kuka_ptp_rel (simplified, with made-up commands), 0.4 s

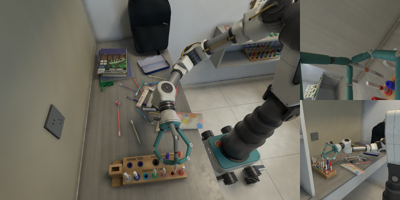R joints 38 33 -55 96 -61 36 -75, 526 153 184, 13 98 -15, -3 -15 -99, 6, tips 0 -6 166, 10 5 168, -10 5 168. Torso joints 309. Base. Camera 622 250 697, -12 -60 -79, -97 23 -3

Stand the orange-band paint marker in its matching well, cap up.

PTP_REL {A1 -0.47, A2 -0.09, A3 -0.04, A4 -0.56, A5 -0.20, A6 0.18, A7 -0.98}
GRIP(0.0)
